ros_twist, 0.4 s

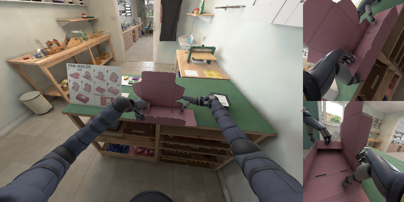R 648 -162 37, -10 66 -75, 64 62 46, 90, tips 23 -3 125, 20 101 126, 4 103 125, -13 97 122, -28 98 106. L 556 79 66, 19 4 -98, -81 57 -13, 59, tips 15 -10 124, 21 -84 125, 4 -85 125, -11 -83 121, -27 -85 110. Base. Head 2 42. Camera 130 2 550, 74 3 -67, 3 -100 0

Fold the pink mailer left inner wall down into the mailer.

right_twist: {linear: {x: 0.000, y: 0.000, z: 0.000}, angular: {x: 0.00, y: 0.00, z: 0.00}}
right_gripper: {position: 0.094}
right_thumb: {thumb_x: 0.000, thumb_y: 0.000, thumb_z: 0.000}
right_index: {index_x: 0.000, index_y: 0.000, index_z: 0.000}
right_middle: {middle_x: 0.000, middle_y: 0.000, middle_z: 0.000}
right_ring: {ring_x: 0.000, ring_y: 0.000, ring_z: 0.000}
right_little: {little_x: 0.000, little_y: 0.000, little_z: 0.000}
left_twist: {linear: {x: 0.004, y: 0.019, z: -0.010}, angular: {x: 0.25, y: -0.03, z: -0.28}}
left_gripper: {position: 0.074}
left_thumb: {thumb_x: 0.001, thumb_y: 0.011, thumb_z: 0.000}
left_index: {index_x: 0.000, index_y: -0.011, index_z: 0.000}
left_middle: {middle_x: -0.002, middle_y: -0.016, middle_z: 0.000}
left_ring: {ring_x: -0.001, ring_y: -0.025, ring_z: -0.001}
left_little: {little_x: 0.000, little_y: -0.011, little_z: -0.003}
cmd_vel: {linear: {x: 0.000, y: 0.000}, angular: {z: 0.000}}
head: {pan: 0.00, tilt: 0.00}
